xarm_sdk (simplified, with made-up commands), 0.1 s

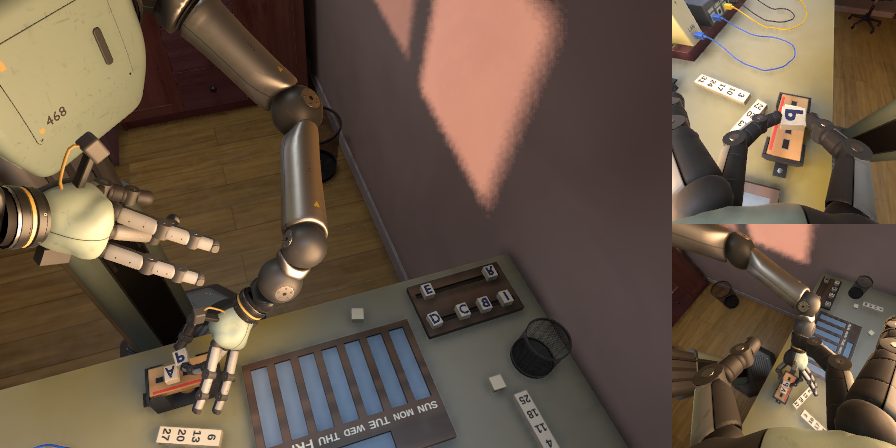R 393 -125 512, 18 73 -66, 97 -24 0, 36, tips 0 -38 145, 23 103 128, 0 16 147, -23 103 128. L 373 -189 147, -46 -70 -54, -82 57 -4, 24, tips 0 33 145, 23 -103 128, 0 -9 146, -23 -103 128. Base. Camera 761 -340 974, -29 53 -80, 88 48 0
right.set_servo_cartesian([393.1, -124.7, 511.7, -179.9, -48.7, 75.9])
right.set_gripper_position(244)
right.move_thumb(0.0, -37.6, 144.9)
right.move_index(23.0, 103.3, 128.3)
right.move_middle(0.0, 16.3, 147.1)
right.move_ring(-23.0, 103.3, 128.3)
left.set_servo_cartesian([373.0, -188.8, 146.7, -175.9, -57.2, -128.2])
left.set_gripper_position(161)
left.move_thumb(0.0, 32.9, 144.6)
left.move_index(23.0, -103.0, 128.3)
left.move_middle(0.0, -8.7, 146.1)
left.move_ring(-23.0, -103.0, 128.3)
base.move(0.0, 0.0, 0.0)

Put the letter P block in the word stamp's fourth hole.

right.set_servo_cartesian([393.0, -125.6, 511.6, -179.8, -48.8, 75.9])
right.set_gripper_position(243)
right.move_thumb(0.0, -37.8, 145.6)
right.move_index(23.0, 103.0, 128.5)
right.move_middle(0.0, 16.6, 147.3)
right.move_ring(-23.0, 103.0, 128.5)
left.set_servo_cartesian([364.0, -200.9, 144.9, -175.9, -56.8, -131.9])
left.set_gripper_position(61)
left.move_thumb(0.0, 21.8, 142.1)
left.move_index(23.0, -103.3, 128.1)
left.move_middle(0.0, 4.3, 140.1)
left.move_ring(-23.0, -103.3, 128.1)
